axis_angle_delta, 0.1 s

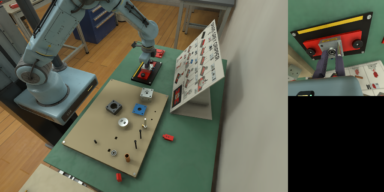R 449 361 34, 0 0 -100, -1 100 0, 21. Base. Camera 712 -303 602, -26 58 -77, 92 38 -2

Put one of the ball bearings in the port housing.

position: 0.0 0.0 -0.4; gripper: 0.0
base: 0.0 0.0 0.0
